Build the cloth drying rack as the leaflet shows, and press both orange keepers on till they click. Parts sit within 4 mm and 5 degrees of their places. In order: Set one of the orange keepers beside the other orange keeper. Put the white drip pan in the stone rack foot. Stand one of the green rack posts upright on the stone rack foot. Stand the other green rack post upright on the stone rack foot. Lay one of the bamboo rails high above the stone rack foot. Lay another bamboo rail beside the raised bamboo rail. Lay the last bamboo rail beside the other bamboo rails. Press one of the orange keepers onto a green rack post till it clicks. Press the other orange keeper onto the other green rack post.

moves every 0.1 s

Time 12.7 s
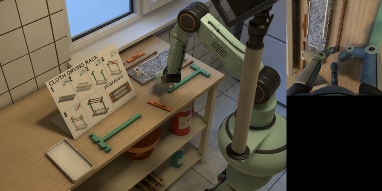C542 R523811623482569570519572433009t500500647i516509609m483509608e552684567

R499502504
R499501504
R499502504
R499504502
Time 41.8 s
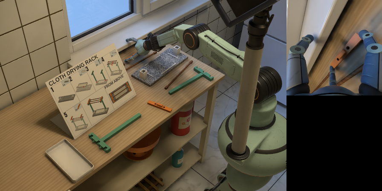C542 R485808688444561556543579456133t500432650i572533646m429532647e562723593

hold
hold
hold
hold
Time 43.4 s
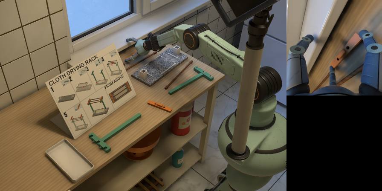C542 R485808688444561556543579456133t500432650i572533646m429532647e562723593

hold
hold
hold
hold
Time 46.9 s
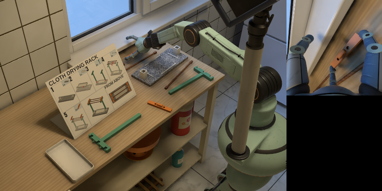C542 R485803687444561556543579456133t500432650i572533646m429532647e562719593

R510475480500494498500
R514471469500491496500
R517472458500487495500
R517475450500483495500
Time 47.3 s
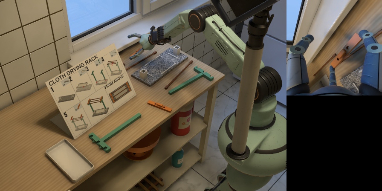C542 R491791672440564548553577465133t500432650i572533646m429532647e566698589

R516479445499480494500
R515484443499478494500
R514488442498476494500
R512491443498476494500
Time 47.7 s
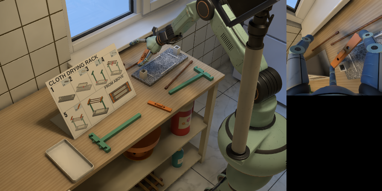C542 R497784647433569527568572485133t500432650i572533646m429532647e571679582

R510494442498475495500
R509496440498474497500
R509498442497474497500
R508500444497474498500
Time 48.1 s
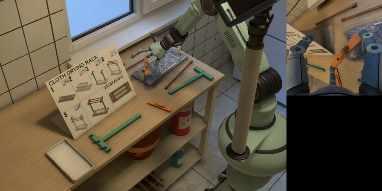C542 R501783622431573501572568510133t500432650i572533646m429532647e574670577

R506503444496473499500
R505506441495472500500
R504509440495472501500
R502512441495473502500
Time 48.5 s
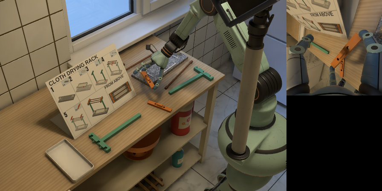C542 R503785595437571470562570535133t500432650i572533646m429532647e573669574

R500519443493473503500
R497525449493474504500
R493532461493478504500
R491537472494483504500
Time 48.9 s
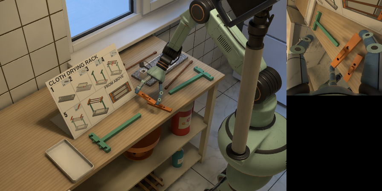C542 R501797575448564444544577547133t500432650i572533646m429532647e564679577

R492536483496489503500
R494530492498494502500
R497518497
R499509499
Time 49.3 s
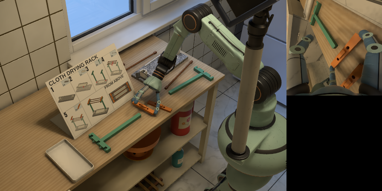C542 R499807571451561438538579548133t500432650i572533646m429532647e558692580

hold
hold
hold
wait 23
R500502500
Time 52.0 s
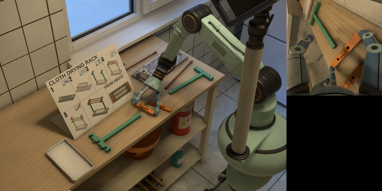C542 R499808571451561438538579548133t500432650i572533646m429532647e558693581

R500504500
R500505500
R500505500
R500505500
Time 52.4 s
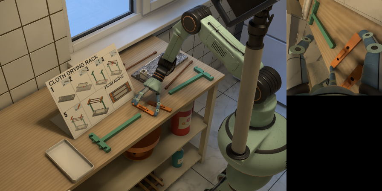C542 R499810571451561438538579548133t500432650i572533646m429532647e557695581

R500505500
R500500500
hold
R499499499
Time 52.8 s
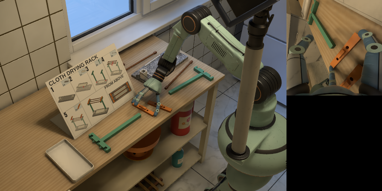C542 R499810571451561438538579548132t500432650i572530647m429530647e557695581

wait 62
Ri477494505m523495504
Rt500497499i480496504m520496504
Rt500488497i492503502m508503502
Rt500480493i504510497m496511497
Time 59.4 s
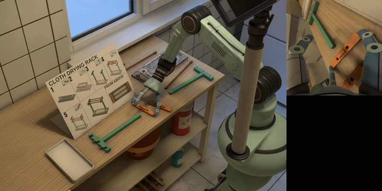C542 R499810571451561438538579548135t500429649i572531646m429530647e557695581

Rt500481492i508512495m492513495
Rt500487494i508513495m491513494
Ri507513495m492514494
Rt500499499i505513495m493514494
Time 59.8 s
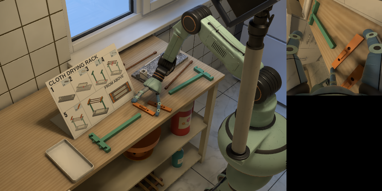C542 R499809571451561438538579548142t500409642i578538643m423538643e557694581

Ri505511495m494512494
Ri504511495m494512494
Ri504512495m495512494
Ri503512495m496512495
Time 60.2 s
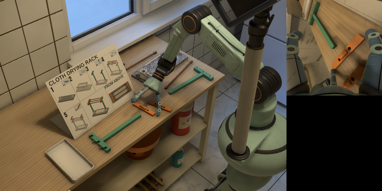C542 R499809571451561438538579548142t500410641i580542642m419542641e557694581

Rm497512495
R501503501i502513496m498513496
R501500501i502513496
R500494500500499500500i500513496m499513496
R498487498501497501500t500498500i500510496m500511496
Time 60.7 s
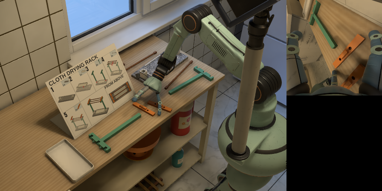C542 R499808571451562438538579549142t500410641i581551639m418551639e558693580

R494479491503492503500t500495497i502505495m498504496
R490475483506485504500i502495500m499495501
R485477475509477506500t500497498i501492502m500492502
R480480469511472509500
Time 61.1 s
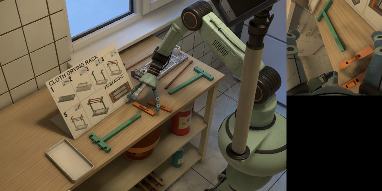C542 R496799566459564435525576559142t500406639i583553636m417553637e555686573

R477482465512468510500
R477483463512466511500
R477485462511466511500m500499500
R478486462511467511500
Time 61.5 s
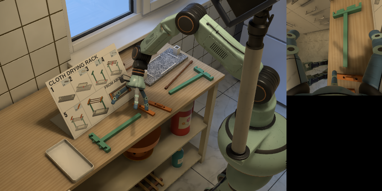C542 R486791547484573433474562574142t500405639i582548639m418548639e547682560

R477488462511467512500
R476489460511465512500
R476491459511465512500
R476493458511464513500
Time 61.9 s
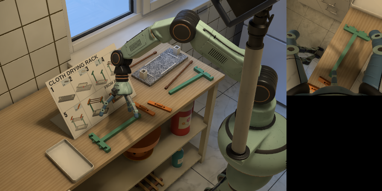C542 R476786530503582444428541556142t500405639i582548639m418547638e540682545

R477496459511465512500
R478498460510467512500
R478500461509467512500
R478502459510466512500
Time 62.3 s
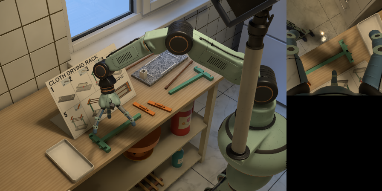C542 R467785513512591461403519515142t500405639i582548639m418547638e534685530

R477505457510465512500
R477507457510465512500
R478508457511466513500
R479509459511467513500
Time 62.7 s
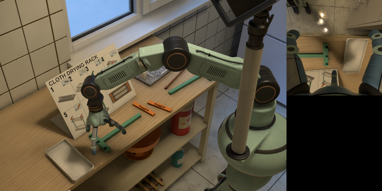C542 R457788495509598483406503465142t500405639i582548639m418547638e530692514

R481509463510470511500
R484508469508476509500
R489505480505484506500
R494503489503491504500
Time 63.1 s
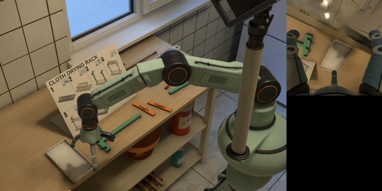C542 R450791482500600497426498433142t500405639i582548639m418547638e529698502

R498502495501496502500
hold
hold
R500500500
hold
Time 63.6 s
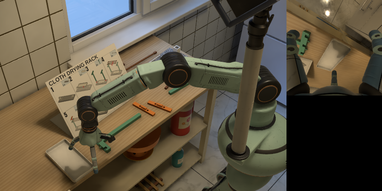C542 R449792481498600498428497430142t500405639i582548639m418547638e529699501

B504502500
B515509500
B528516500
B540523500
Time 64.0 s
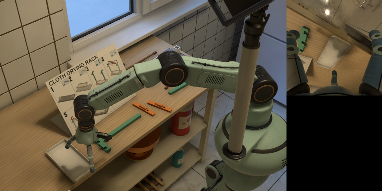C542 R443791482498600498428497430142t500405639i582548639m418547638e522698503

B545526499
B546527499
B541524500
B530518500
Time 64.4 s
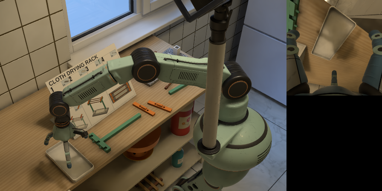C542 R422792487499600498428497430142t500405639i582548639m418547638e500698508

B518510500
hold
hold
hold
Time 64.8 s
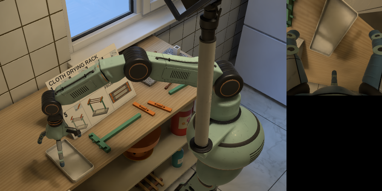C542 R416792489499600498428497430142t500405639i582548639m418547638e495699509

hold
hold
hold
hold
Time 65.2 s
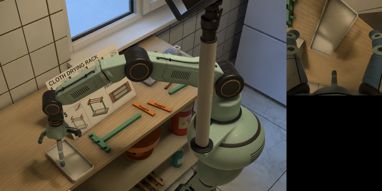C542 R416792489499600498428497430142t500405639i582548639m418547638e496699509

hold
hold
hold
R500504500
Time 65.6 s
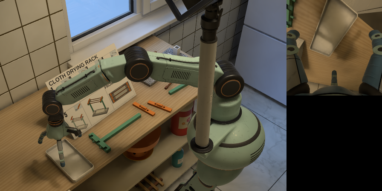C542 R416792489498600498428497430142t500405639i582548639m418547638e495699509

R501510499
R502520498
R503530497
R502535497
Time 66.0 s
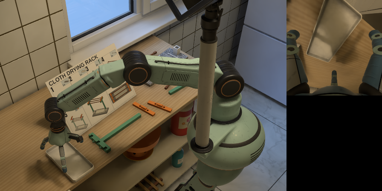C542 R417802488499600498428498430142t500405639i582548639m418547638e494703509

R501534498
R501526499
R501518500
R500510500
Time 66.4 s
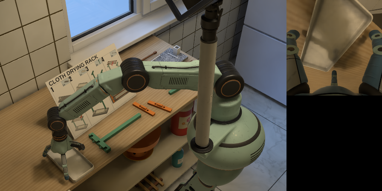C542 R417812488499600498428498430142t500405639i582548639m418547638e493710508

R500505500
hold
hold
hold
Rt500513508i489493508m509495507
